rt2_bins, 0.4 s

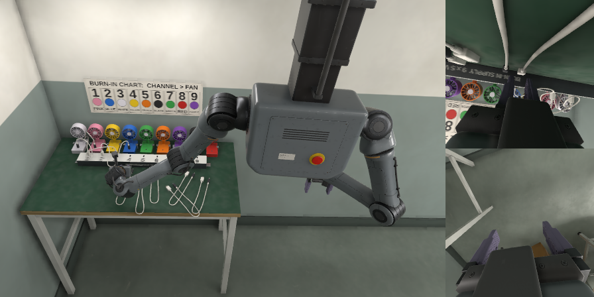R 219 -235 61, 0 0 -100, 0 -100 0, 94. L 299 718 35, 83 11 -55, -13 99 0, 25. Base. Camera -835 251 1133, 78 -1 -63, 4 -100 7

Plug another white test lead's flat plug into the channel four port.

0 128 128 128 128 128 128 0 127 128 117 128 128 128 169 128 128 128
